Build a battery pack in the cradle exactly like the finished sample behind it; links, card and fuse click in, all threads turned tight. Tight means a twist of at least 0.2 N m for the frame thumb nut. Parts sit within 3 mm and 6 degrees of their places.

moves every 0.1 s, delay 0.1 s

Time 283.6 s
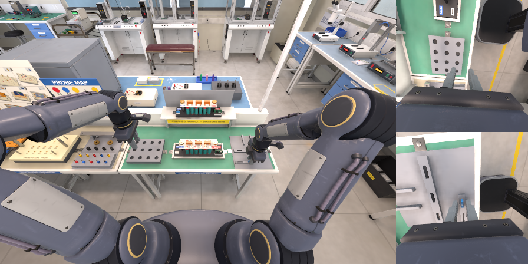C551 R565670341500600500501500400020e570547296 L428632341500600500500500400030e414540271 E500550

hold
R500499499500500500480
hold
hold
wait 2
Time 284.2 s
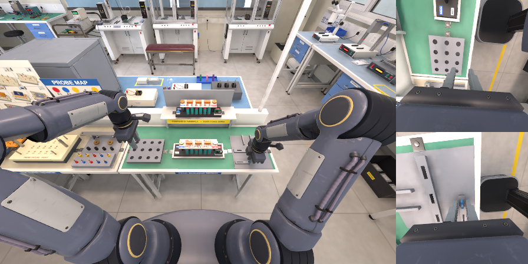C551 R565671341500600500500500400006e570548296 L428632341500600500500500400030e414540271 E500550

hold
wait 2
R500493499
R499485499
R493476499
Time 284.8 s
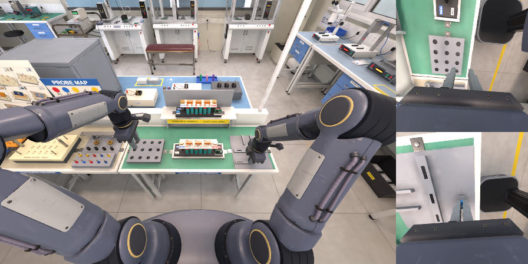C551 R565669340500600500500500400004e570546294 L428632341500600500500500400030e414540271 E500550

R485472499
R469478499
R456488498
R448496497
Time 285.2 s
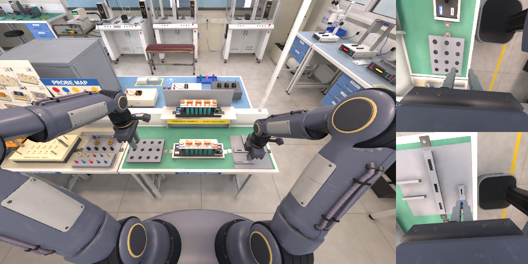C551 R558661341500600501500501400004e568543290 L428632341500600500500500400030e414540271 E500550

R445498497
R446500497
R445500499
R445501499
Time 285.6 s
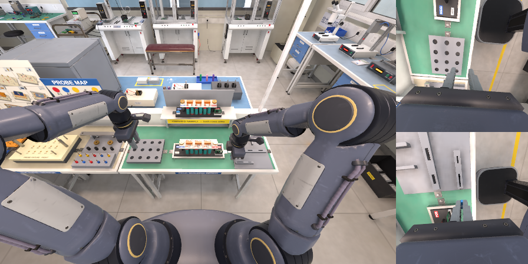C551 R537660340500600500500500400004e559542292 L428632341500600500500500400030e414540271 E500550

R446502500e466504511
R447502500
R446502501
R445503501
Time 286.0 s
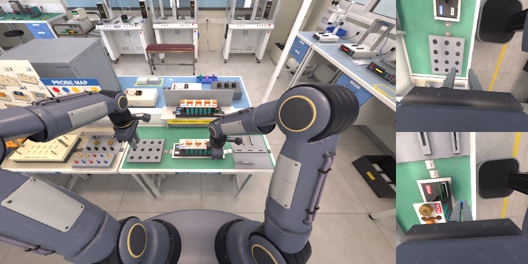C551 R512661340500600500500500400004e542545298 L428632341500600500500500400030e415540271 E500550

R446503501
R446503501
R447503502
R448503507
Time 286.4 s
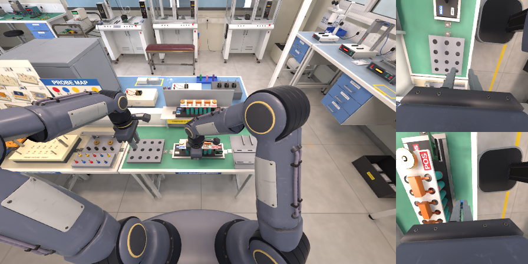C551 R492662341500600500500500400004e531548300 L428632341500600500500500400030e415540271 E500550

R451503512
R459504515
R471503514
R485502509
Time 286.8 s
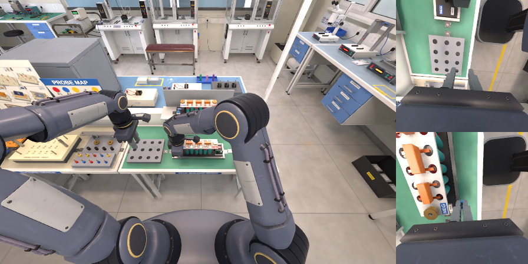C551 R471664346501600500500500400004e517558305 L428632341500600500500500400030e415540271 E500550

R495500502
hold
hold
hold
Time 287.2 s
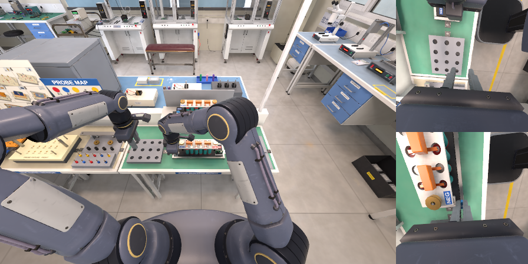C551 R468664347500600500500500400004e516559306 L428632341500600500500500400030e415540271 E500550

hold
hold
R502499499
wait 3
R502499505
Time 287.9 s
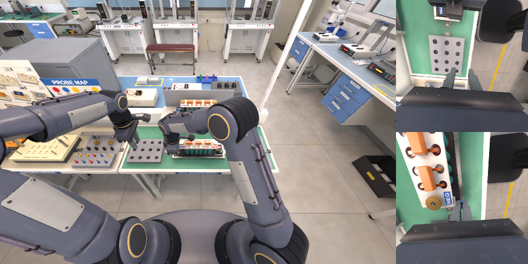C551 R468664347500600500500500400004e516559306 L428632341500600500500500400030e415540271 E500550

R502499511
R502500513
R502501511
R501504507
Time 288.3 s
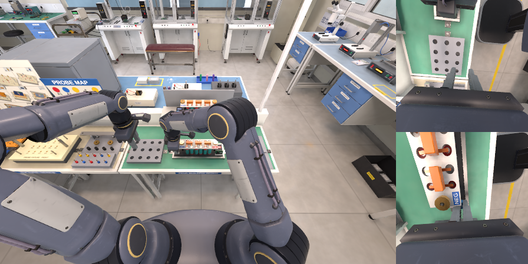C551 R468664351500600500500500400004e516560307 L428632341500600500500500400030e415540271 E500550

R501506503
R501507500
R501506499
hold
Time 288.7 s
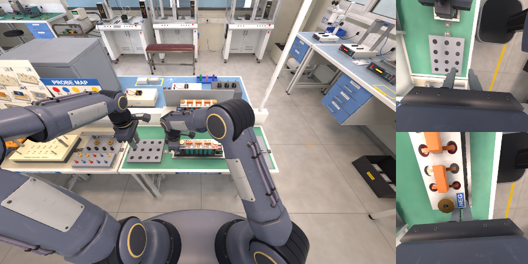C551 R468667353500600500500500400004e515562309 L428632341500600500500500400030e415540271 E500550

hold
hold
R502506499
R502508499
R502509499
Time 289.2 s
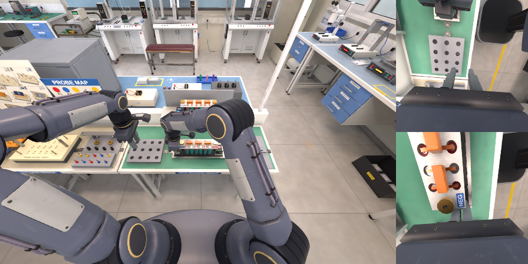C551 R468667353500600500500500400004e515563310 L428632341500600500500500400030e415540271 E500550

R502510499
hold
hold
R502504499
R502502499
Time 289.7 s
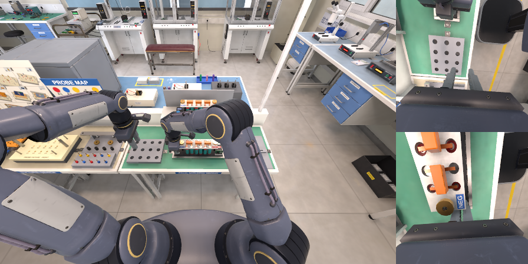C551 R468668353500600500500500400004e515563310 L428632341500600500500500400030e415540271 E500550

R502499499
R502497499
hold
hold
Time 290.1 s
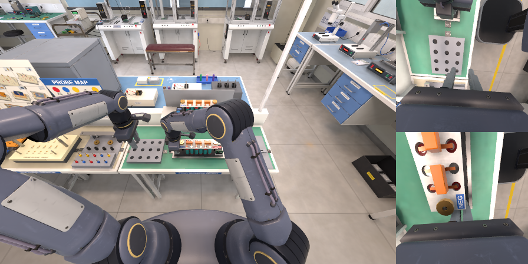C551 R468668353500600500500500400004e516563309 L428632341500600500500500400030e415540271 E500550

R501499499
hold
hold
hold
R501499499500500500510
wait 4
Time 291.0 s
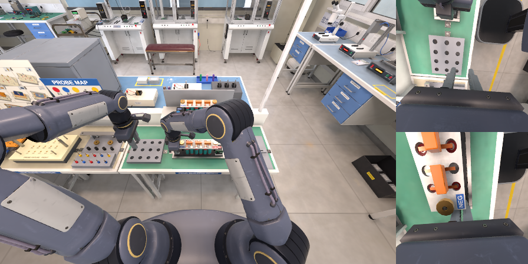C551 R468668353500600500500500400014e515563309 L428632341500600500500500400030e415540271 E500550

hold
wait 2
R501487499
R501473499
R501458500
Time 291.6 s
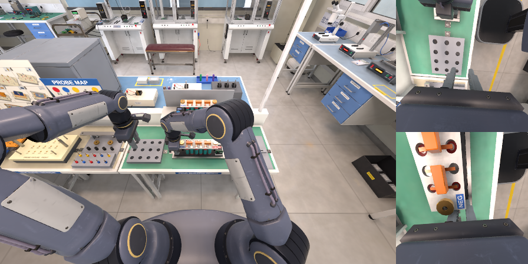C551 R469665353500600500500500400014e517561308 L428632341500600500500500400030e415540270 E500550

R502451499500501500540
R508451498500502500540
R515455496500504500540
R530469494499509500540
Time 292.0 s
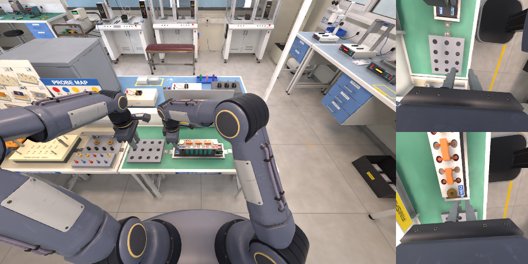C551 R470646353500600501498500400014e523553302 L428632341500600500500500400030e415540271 E500550

R543481492499513500540
R551492491500515500530
R552494490500516500500
R552495490500516500500
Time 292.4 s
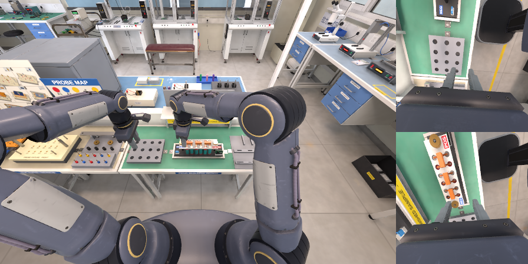C551 R487639350499600500480500402060e536544296 L428632341500600500500500400030e415540271 E500550

R552495490500516500500
R553495490500516499500
R553495490499516499500
R554495490500517500500
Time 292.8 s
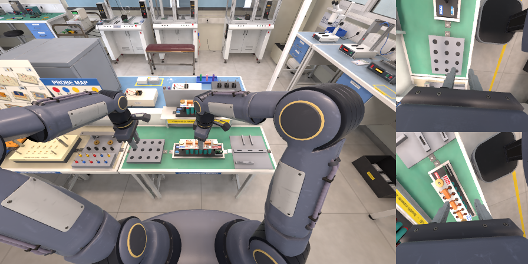C551 R505637347499600500461500408060e545540290 L428632341500600500500500400030e415540271 E500550

R553495490500517500500
R553495490500516500500
R551495490499515499500
R544496491500513499500
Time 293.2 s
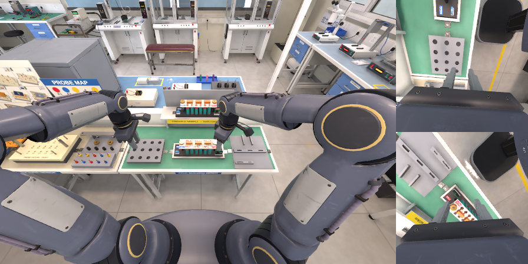C551 R529635343499600500438500421060e559537280 L428632341500600500500500400030e414540271 E500550

R534497493500511500500
R518498496500506500500
hold
hold
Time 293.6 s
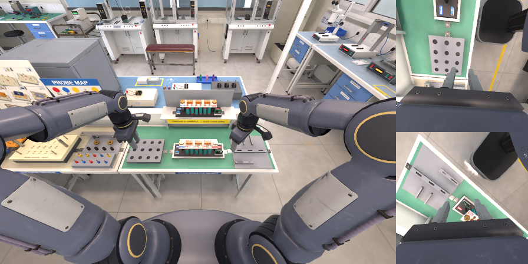C551 R541634341499600500429500430060e562536276 L428632341500600500500500400030e414540271 E500550

hold
hold
hold
hold
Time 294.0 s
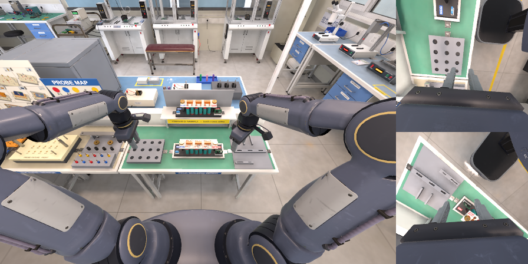C551 R541634341500600500429500430060e562536276 L428632341500600500500500400030e414540271 E500550

hold
hold
hold
hold
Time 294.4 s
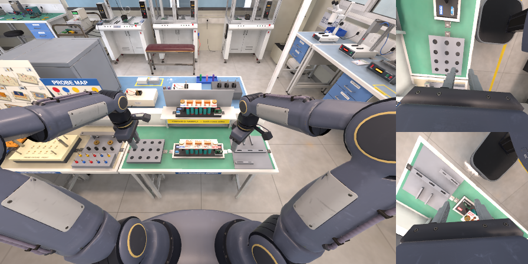C551 R541634341500600500429500430060e562536276 L428632341500600500500500400030e414540271 E500550

hold
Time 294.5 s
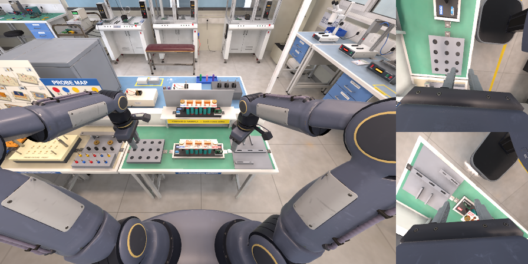C551 R541634341500600500429500429060e562536276 L428632341500600500500500400030e414540271 E500550

R500499499
done
